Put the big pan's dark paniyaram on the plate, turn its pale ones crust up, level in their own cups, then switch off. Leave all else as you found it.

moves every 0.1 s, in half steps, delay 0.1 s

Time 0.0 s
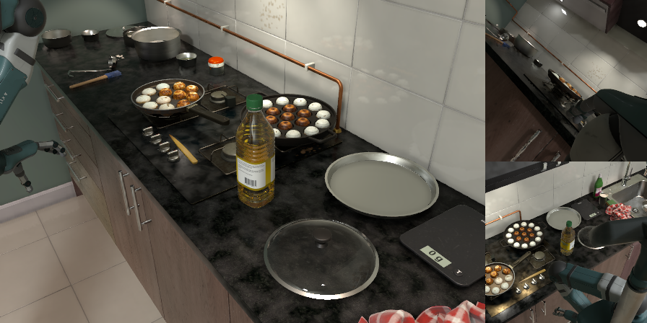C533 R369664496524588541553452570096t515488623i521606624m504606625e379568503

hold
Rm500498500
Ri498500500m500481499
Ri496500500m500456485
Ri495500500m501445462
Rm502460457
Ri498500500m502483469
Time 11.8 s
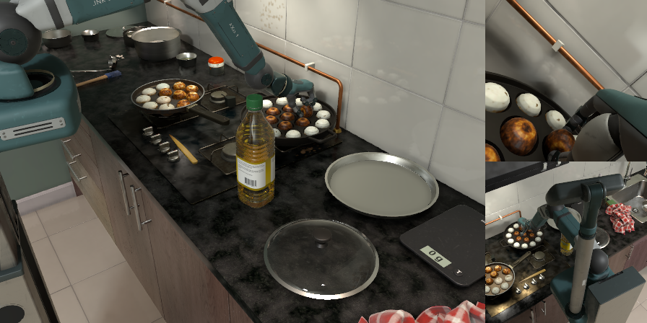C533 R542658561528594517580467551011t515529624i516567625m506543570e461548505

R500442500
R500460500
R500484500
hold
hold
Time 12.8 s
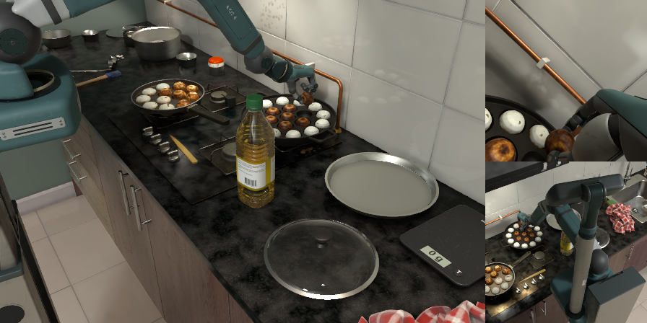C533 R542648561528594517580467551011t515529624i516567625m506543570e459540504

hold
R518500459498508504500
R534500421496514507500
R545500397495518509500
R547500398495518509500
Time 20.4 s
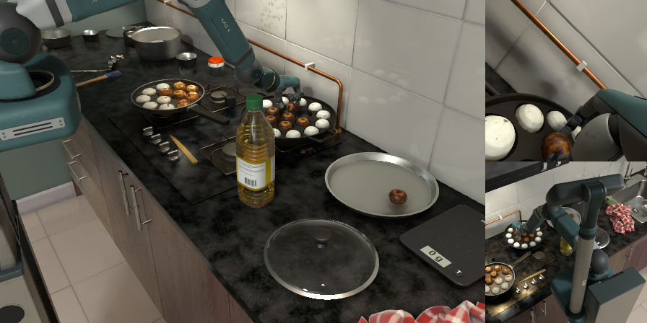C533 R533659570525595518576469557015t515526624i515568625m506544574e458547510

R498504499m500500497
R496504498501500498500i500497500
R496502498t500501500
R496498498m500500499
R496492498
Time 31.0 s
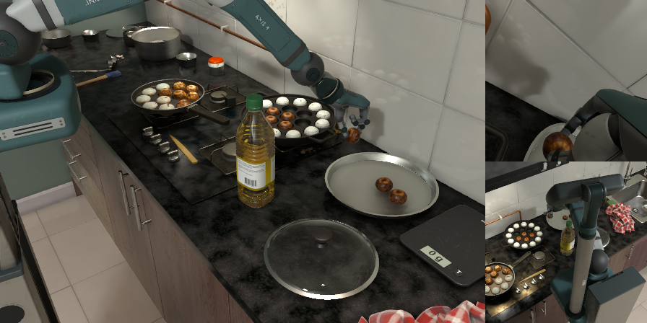C533 R569649508512599503596488524010t515529625i516564625m506543572e470543480

R547538430498512508500
R532558454500508504500
R520568472499504502500
R508566486
R505552491
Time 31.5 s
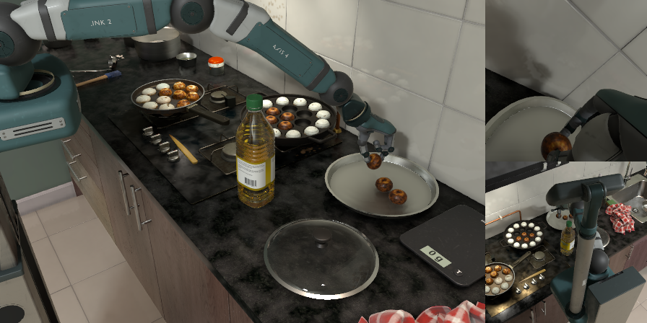C533 R579660493505600501599495515009t515529625i516564625m506543572e475561474

R502530496m500500501
hold
hold
hold
hold
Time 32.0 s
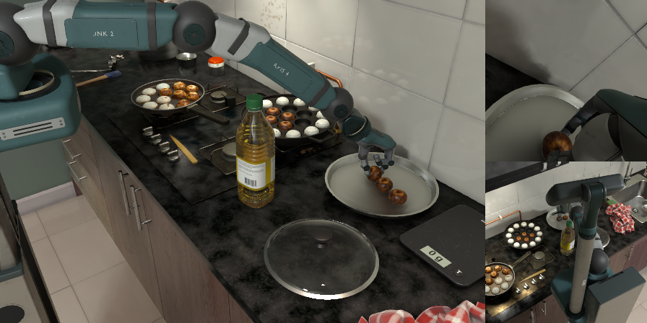C533 R579667492505600500599495515009t515529625i516564625m506543573e475568473

Rt500499500i500501500
Rt500495500i500506500m500500501
Rt500493500i500508500
Rt500493500
Rt500496500
hold
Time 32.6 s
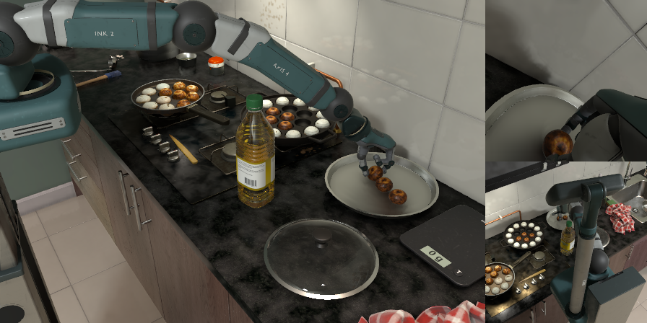C533 R579667492505600500599495515019t515523625i516571626m506543574e475568473

Ri499501500
hold
R500492500
R499480502
R491450513
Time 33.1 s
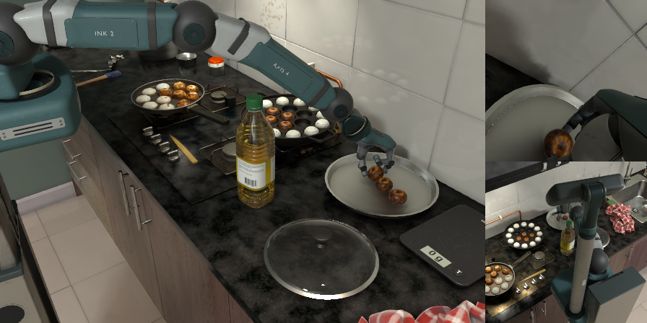C533 R579666492505600500599495515022t515521625i515572626m506543574e475568473

R478422527501496498500
R463420546500492496500
R450438562500490496500t500501500
R441466575501488494500
R438484580502486492500i500499500
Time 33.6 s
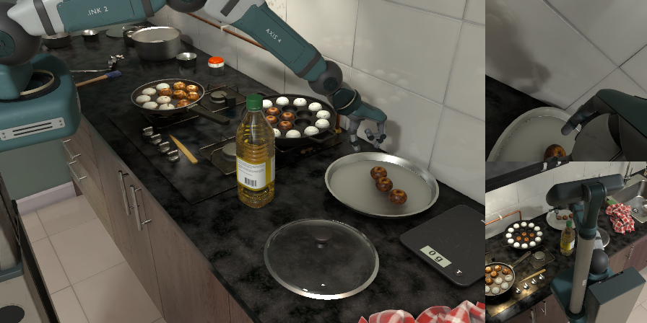C533 R573651501508600502598492520022t515521625i515572626m506543574e472547477

R434496583502484492500
R433498584502484492500
R432498586503484490500
R432498586505484491500t500501500
R433500584504484493500
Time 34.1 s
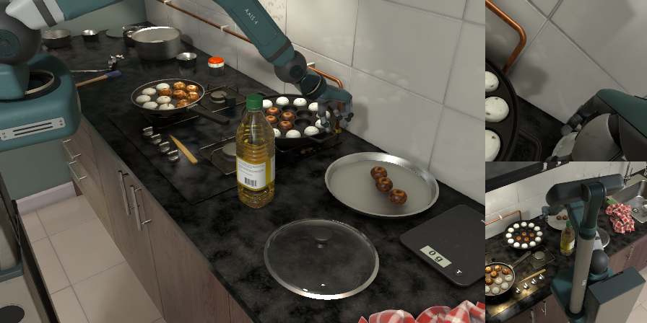C533 R557649522516599505593483532020t515522625i515572626m506543574e466536487

R433500584505484491500i500499500
R432500583505482491500
R432498583505482491500
R435500581504484493500
R442508573504484493500
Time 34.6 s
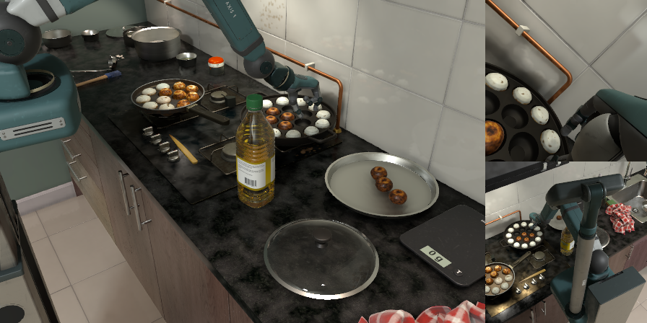C533 R540648543522597511586475545019t515523625i515571626m506543574e460532497

R454520559503488495500
R465530543503492499500
R480522523502496501500
R492510510
hold
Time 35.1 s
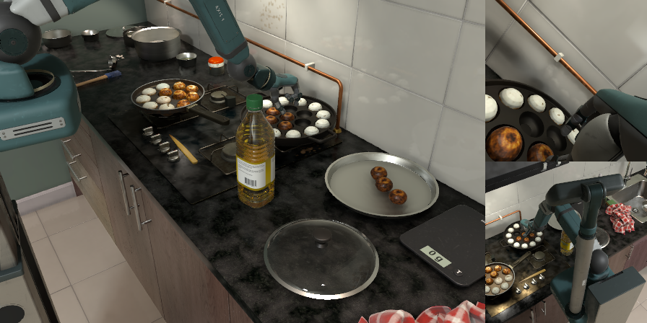C533 R529653556524596516580471552019t515523625i515571626m506543574e457535504

hold
R499512502
R499524502
R502528501
R504522502
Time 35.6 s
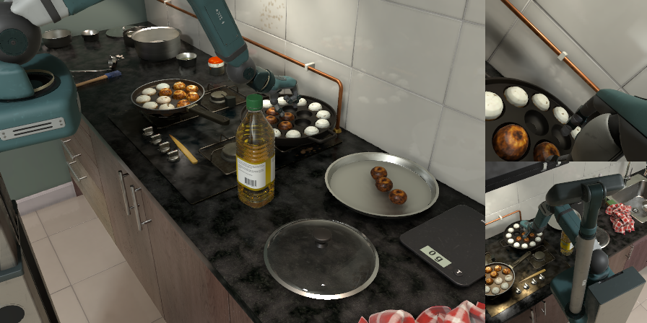C533 R529655556524596516580471552019t515523625i515571626m506543574e458537505

R505518503501500498500
R505516503t500501500i500499500
R505514503502500496500t500503499i500496499m500500499
R502510501502500496500m500500497
R500506500502500496500t500502500
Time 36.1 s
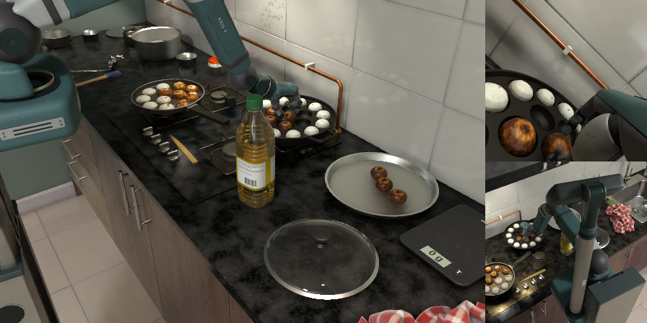C533 R530659557525595517580470552017t516525624i515570625m506543574e459542506

R498502499502500496500i500498500m500500497
R496502498
R495500497t500501500i500498500
R496496498t500501500i501497500
R496490498
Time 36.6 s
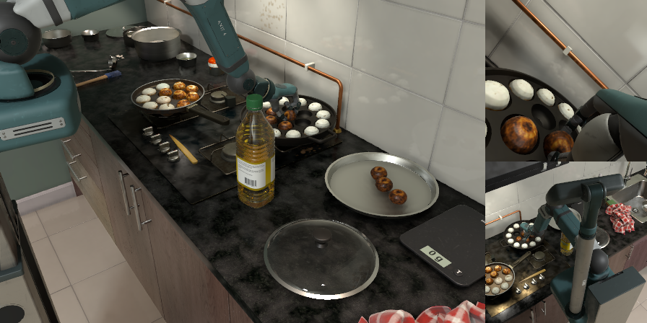C533 R530660557527595518579467552013t516528624i515568625m506543570e459542506

R498478499t500501500i500497500
R500464500
R500448500i500497499
R500442500t500503499i500497499
R500458500t500503500
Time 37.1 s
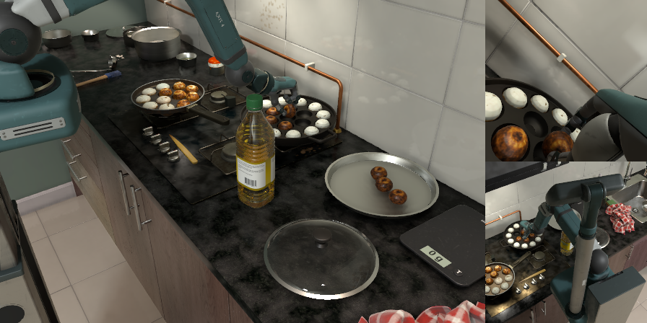C533 R530653557527595518579467552012t516528624i516566625m506543570e458536505

hold
hold
hold
R506500494i500498500
R531500464497508505500
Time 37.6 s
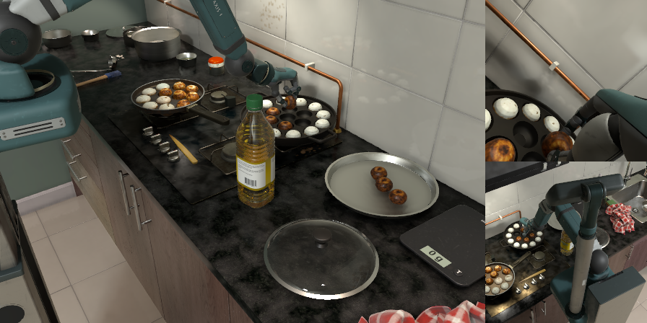C533 R530648557527595518579467552010t516529624i516565625m506543570e456532504

R561500435495514509500
R579500418494518511500t500503499i500497499
R582500413494518511500
R582500413493518512500
R582500413493518512500i500498500
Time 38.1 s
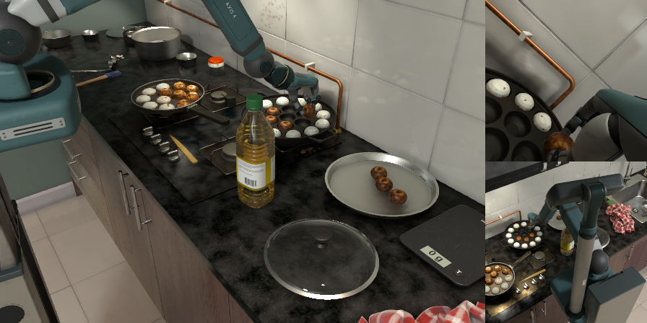C533 R544648542522597511587475543008t516530624i515564625m506543570e461534496

R582500413496518511500
R583500411496518511500
R580502412496516511500
R578506415496516511500m500501500
R573518421497514510500t499500500i500499500
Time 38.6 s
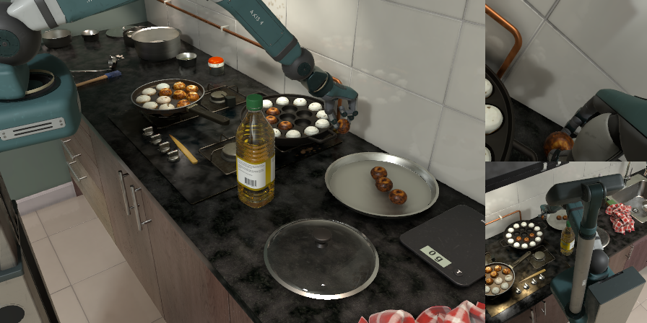C533 R564649520512599504595487530008t516531624i515563625m506543570e469541485

R562536432498512508500m500500501
R542556452498508504500
R524570472i500499500m500500502
R512568486
R507554492501502498500
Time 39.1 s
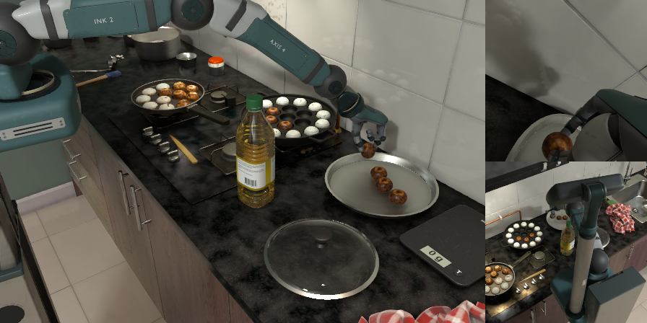C533 R577659505506600501597494521009t515530624i515564625m506543570e474561479

R502530496m500500501
Rm500500501
R498502499
Rm500500501
Rt501500500i500499500
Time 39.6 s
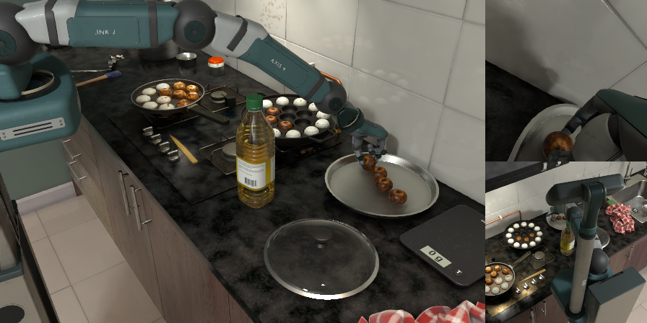C533 R578667504507600502598493520009t515530624i515564625m506543572e474569478

Rt500498500i500501500
Rt500494501i500505500m500500501
Rt500492501i500507500m500500502
Rt500494500i500506500
Ri500504500
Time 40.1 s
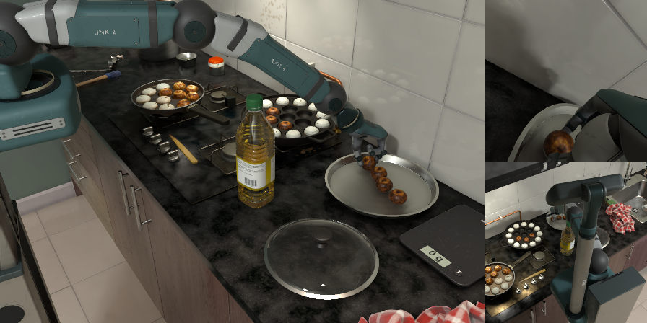C533 R578667504507600502598493520016t515525625i515569626m507543574e474569478

hold
Rt500499500
R500498500
R500492500
R499478502
